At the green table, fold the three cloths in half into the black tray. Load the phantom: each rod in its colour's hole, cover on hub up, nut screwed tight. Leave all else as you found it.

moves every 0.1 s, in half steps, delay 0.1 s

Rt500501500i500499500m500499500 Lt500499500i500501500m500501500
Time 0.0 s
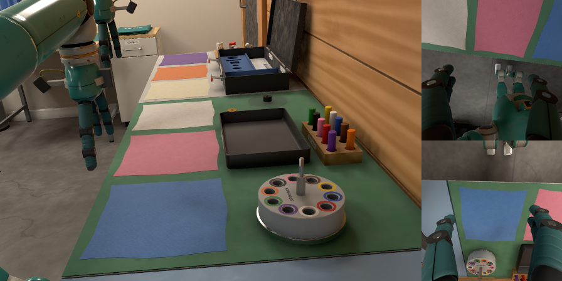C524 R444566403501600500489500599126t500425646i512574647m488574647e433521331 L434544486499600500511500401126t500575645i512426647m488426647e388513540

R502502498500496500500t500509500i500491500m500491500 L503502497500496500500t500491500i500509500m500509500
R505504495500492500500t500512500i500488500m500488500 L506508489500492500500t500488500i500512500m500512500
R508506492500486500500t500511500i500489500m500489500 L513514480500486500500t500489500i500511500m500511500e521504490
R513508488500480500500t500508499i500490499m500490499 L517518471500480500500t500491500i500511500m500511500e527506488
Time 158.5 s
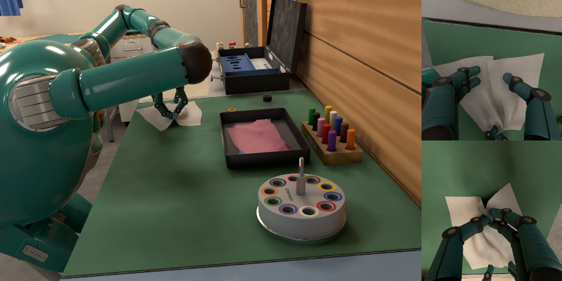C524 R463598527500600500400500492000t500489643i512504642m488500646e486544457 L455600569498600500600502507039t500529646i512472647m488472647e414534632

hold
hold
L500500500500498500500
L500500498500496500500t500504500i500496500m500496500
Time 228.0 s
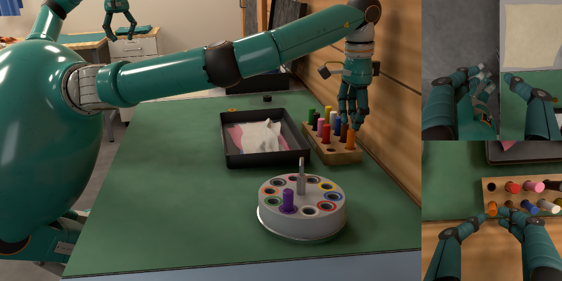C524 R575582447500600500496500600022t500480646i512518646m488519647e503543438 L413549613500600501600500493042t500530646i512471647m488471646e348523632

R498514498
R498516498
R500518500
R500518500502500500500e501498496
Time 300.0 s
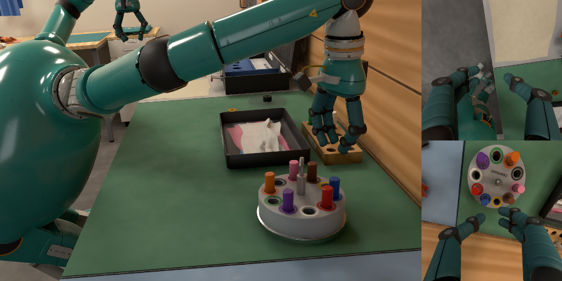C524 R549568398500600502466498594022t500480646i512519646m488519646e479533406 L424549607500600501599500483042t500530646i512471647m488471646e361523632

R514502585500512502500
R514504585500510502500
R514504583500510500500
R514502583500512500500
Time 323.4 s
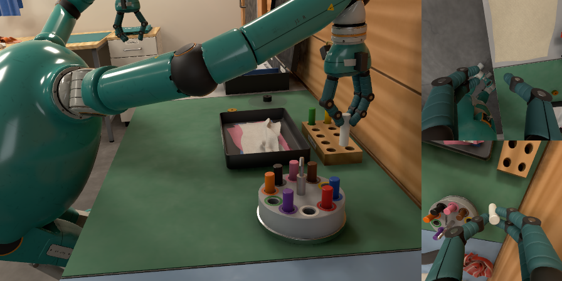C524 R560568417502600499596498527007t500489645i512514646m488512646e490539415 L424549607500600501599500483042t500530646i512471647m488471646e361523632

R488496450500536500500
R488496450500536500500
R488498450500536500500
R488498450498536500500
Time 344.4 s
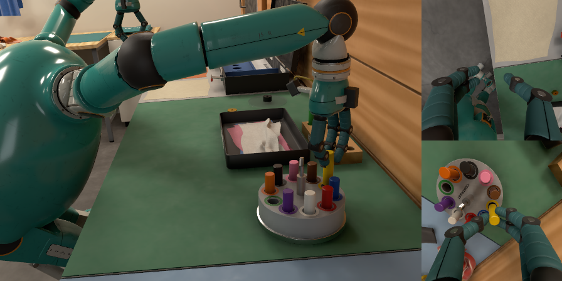C524 R546578398502600503569497573008t500489645i512514647m488514646e472531401 L424549607500600501599500483042t500530646i512471647m488471646e361523632

R500508500
R500506500
R500506500
R500506500t500508497i500491497
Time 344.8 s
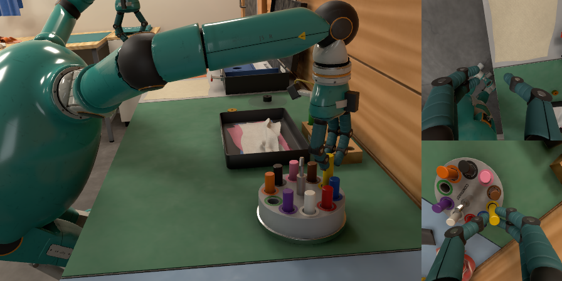C524 R546579398502600502569497573008t500489645i512514647m488514646e472531401 L424549607500600501599500483042t500530646i512471647m488471646e361523632

R500506500
R500506500
R500506500
R500506500
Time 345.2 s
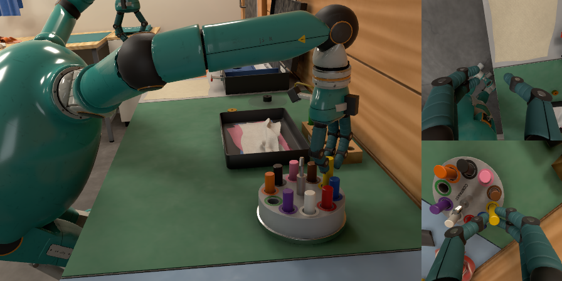C524 R546581398502600503569497573008t500488646i512513646m488513646e471531401 L424549607500600501599500483042t500530646i512471647m488471646e361523632

R500508500
R500508500
R500506500t500509496m500492497
R500506500t500510496
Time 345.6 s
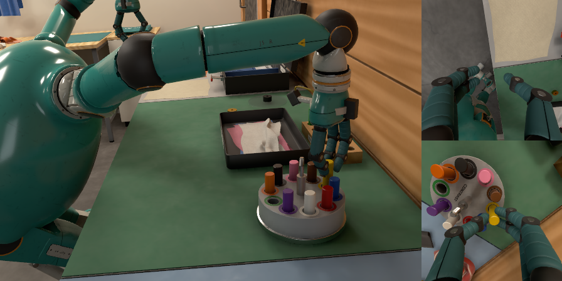C524 R546582398502600502569497573008t500488646i512513647m488513646e471531401 L424549607500600501599500483042t500530646i512471647m488471646e361523632

R500506500
R500506500i500491496
R500506500i500490496
R500506500t500511496
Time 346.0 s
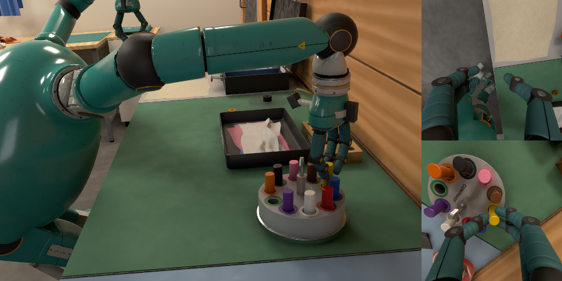C524 R546584398502600502569497573008t500488646i512513646m488513646e471531401 L424549607500600501599500483042t500530646i512471647m488471646e361523632

R500508500
R500508500t500511495m500491496
R500506500
R500506500t500512495i500490496
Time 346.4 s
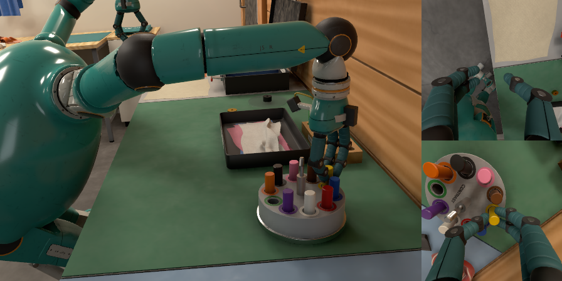C524 R546585398502600502569497573008t500489646i512513646m488513646e471531400 L424549607500600501599500483042t500530646i512471647m488471646e361523632

R500506500
R500506500m500491497
R500508500
R500510500
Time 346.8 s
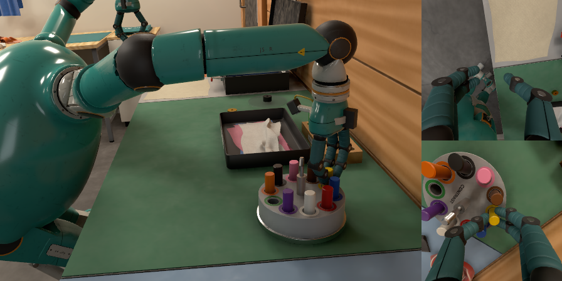C524 R546586398503600503569496573007t500489646i512513646m488513646e471531400 L424549607500600501599500483042t500530646i512471647m488471646e361523632

R500500500
hold
hold
hold
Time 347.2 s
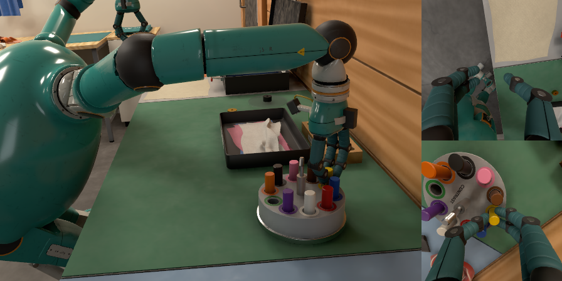C524 R546586398502600503569497573007t500489646i512513646m488513646e471531400 L424549607500600501599500483042t500530646i512471647m488471646e361523632

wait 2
Rt500507497i500494498m500495498
Rt500501500i500499500m500499500
Rt500499500i500501500m500501500
Rt500497500i500503500m500503500
Rt500496500i500504500m500504500
Rt500492500i500506500m500506500
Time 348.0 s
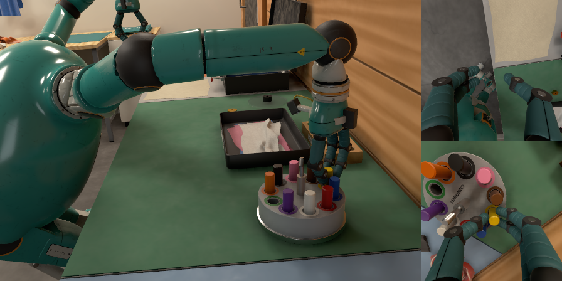C524 R546586398502600502569497573013t500486646i512516647m488516646e471531400 L424549607500600501599500483042t500530646i512471647m488471646e361523632

hold
Rt500496499i500502500m500502500
hold
Rm500499500
hold
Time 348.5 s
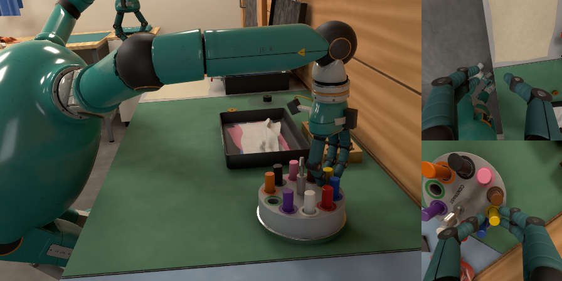C524 R546586398502600503569497573023t500480645i512519647m488519646e471531400 L424549607500600501599500483042t500530646i512471647m488471646e361523632

hold
R500494500
R500488500
R500482500
R500476500
R500470500
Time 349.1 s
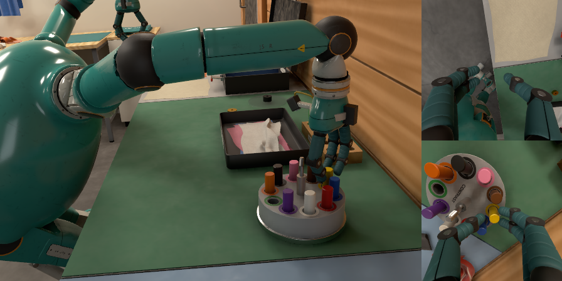C524 R546583398502600502569497573023t500480645i512519647m488519646e471531401 L424549607500600501599500483042t500530646i512471647m488471646e361523632

R500462500
R500454500
R501452504
R506460528500494500500
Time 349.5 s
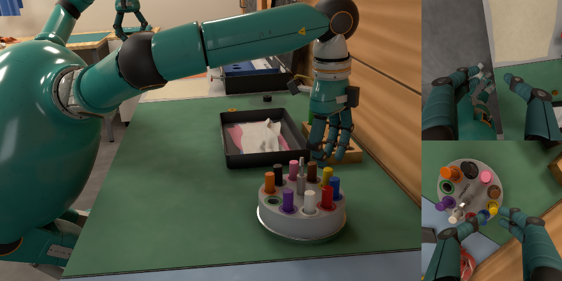C524 R546574398502600502569497573023t500480645i512519647m488519646e473531402 L424549607500600501599500483042t500530646i512471647m488471646e361523632

R509474551500486500500
R514488569500480500500
R515500579500478502500
R515504581498478502500
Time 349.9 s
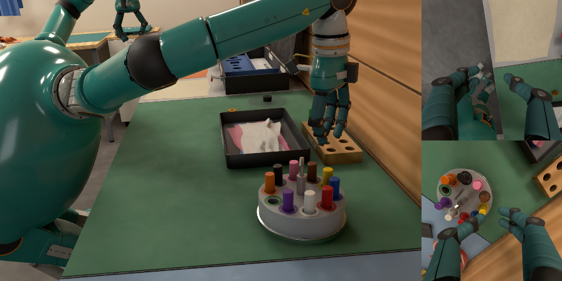C524 R549569410502600503560497580023t500480645i512519647m488519646e477532405 L424549607500600501599500483042t500530646i512471647m488471646e361523632

R514504583498478500500
R516502583500478500500
R517504582500478500500
R515504581500476500500
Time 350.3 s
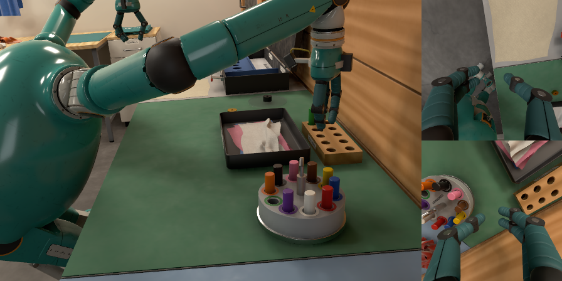C524 R552570428501600502546498589023t500480645i512519647m488519646e485536410 L424549607500600501599500483042t500530646i512471647m488471646e361523632

R515504581500476500500
R515504581500478502500
R517502582500478502500
R517504582500478500500
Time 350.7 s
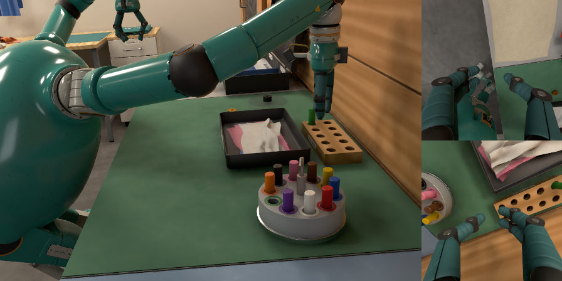C524 R556571446500600501529499596023t500480645i512519647m488519646e494541420 L424549607500600501599500483042t500530646i512471647m488471646e361523632

R515504581498478500500
R513506581498478500500
R513508579500480500500e525506553
R513510572500484500500
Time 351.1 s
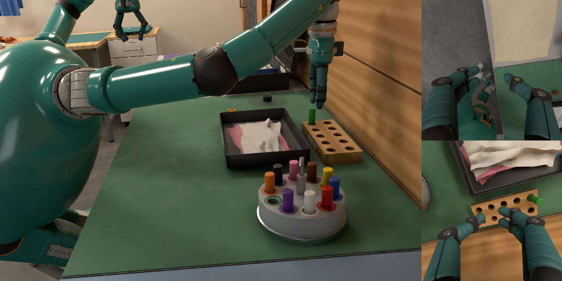C524 R559572464500600500513500599023t500480645i512519647m488519646e501544432 L424549607500600501599500483042t500530646i512471647m488471646e361523632

R510512566500486500500
R509516563500488500500
R509516563500488500500e514502546
R507518561500488500500e509496541
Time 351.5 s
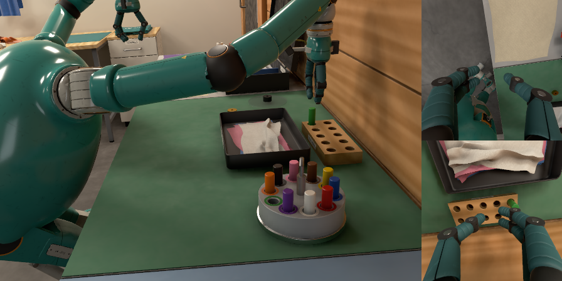C524 R562575479500600500502500600023t500480645i512519647m488519646e505545443 L424549607500600501599500483042t500530646i512471647m488471646e361522632

R506518555500490498500
R504522536
R503522515502498500500
R502518502
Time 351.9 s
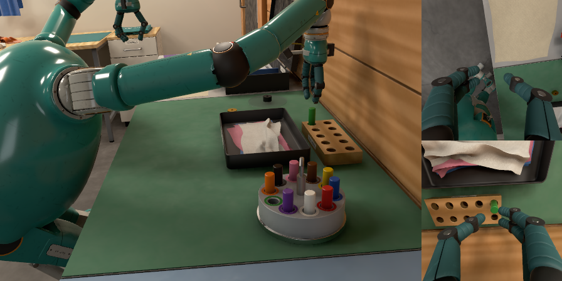C524 R563579489500600500496500600023t500480645i512519647m488519646e506546448 L424549607500600501599500483042t500530646i512471647m488471646e361523632

R500514500
hold
hold
hold
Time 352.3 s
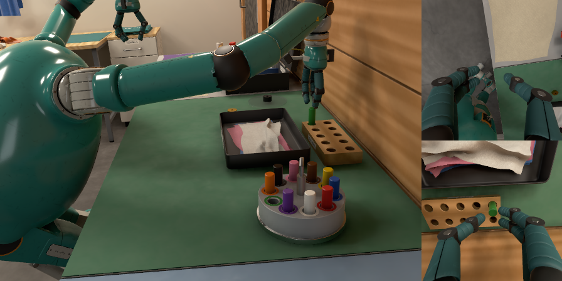C524 R563581489500600501496499600023t500480645i512519647m488519646e506547447 L424549607500600501599500483042t500530646i512471647m488471646e361523632

R498504500
R498508500
R498510500498500500500
R498514500
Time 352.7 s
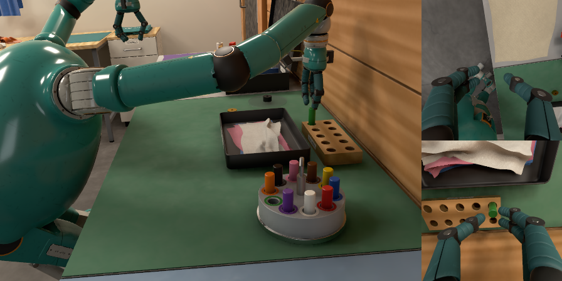C524 R563583489500600500496500600023t500480645i512519647m488519646e506547447 L424549607500600501599500483042t500530646i512471647m488471646e361523632

R498516500
R498518500
R500518500
R500516500
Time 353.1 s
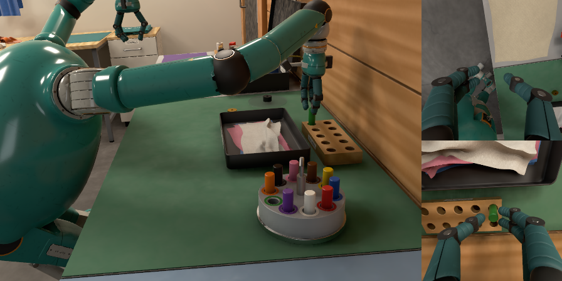C524 R562587489500600500496500600023t500480645i512519647m488519646e506549445 L424549607500600501599500483042t500530646i512471647m488471646e361523632

R500510500
R500508500
hold
hold
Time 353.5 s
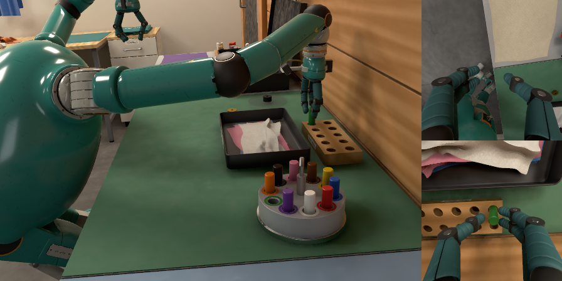C524 R562589489500600500496500600023t500480645i512519647m488519646e506550445 L424549607500600501599500483042t500530646i512471647m488471646e361523632

hold
Rt500504500i500495500m500496500
hold
Ri500495500m500496500
Rt500504500i500495500m500496500
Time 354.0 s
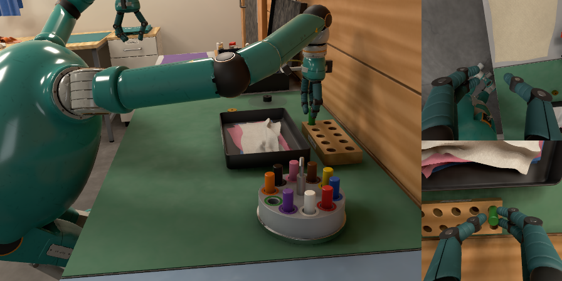C524 R562588489500600500496500600015t500483645i512515647m488516646e506550445 L424549607500600501599500483042t500530646i512471647m488471646e361523632

Rt500504500i500495500m500496500
Ri500495500m500496500
Rt500499500i500495500m500501500
Rt500502499i500498499m500498499
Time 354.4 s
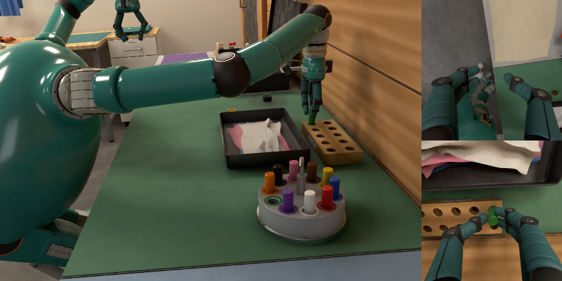C524 R562588489500600500496500600011t500485646i512511647m488514647e506550445 L424549607500600501599500483042t500530646i512471647m488471646e361523632

Rt500507497i500495498m500495498
Rt500512495i500494496m500491497
Rt500509497i500495498m500493498
Ri500495498
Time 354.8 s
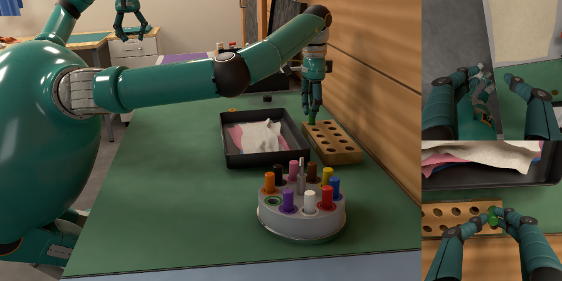C524 R562588489500600500496500600008t500487645i512510646m488513646e506550445 L424549607500600501599500483042t500530646i512471647m488471646e361523632

hold
Rm500492497
Rt500508497
R500498500i500494498
R500492500
R500484500t500509497
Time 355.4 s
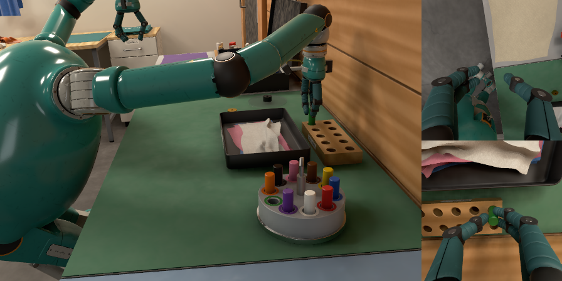C524 R562588489500600500496500600008t500487645i512510646m488513646e506550445 L424549607500600501599500483042t500530646i512471647m488471646e361523632

R500480500t500509496
R500476500i500494497m500491497
R500470500i500493497
R499466494t500510496
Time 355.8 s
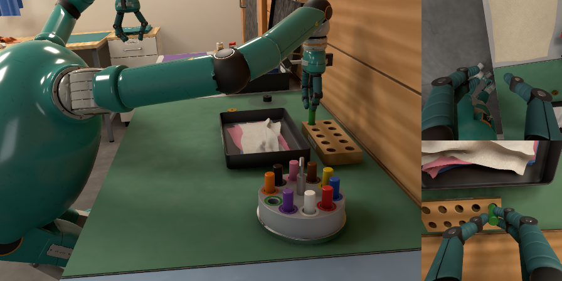C524 R562582489500600500496500600008t500487645i512510646m488513646e506548447 L424549607500600501599500483042t500530646i512471647m488471646e361523632

R497464485m500490496
R493462474
R492458463
R485460456500496500500i500493497e485472464
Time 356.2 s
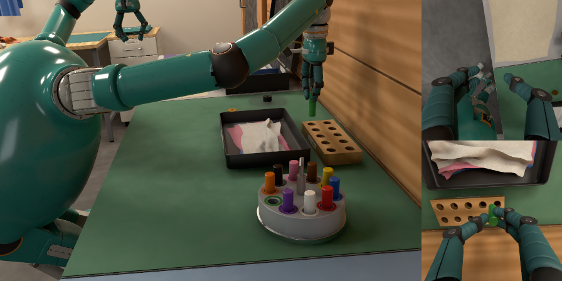C524 R561575485500600500496500600007t500487645i512510646m488513646e505545445 L424549607500600501599500483042t500530646i512471647m488471646e361523632

R479470446500486500500t500511495e477472446
R472480441500478500500
R465488437500472500500
R461494434502470500500
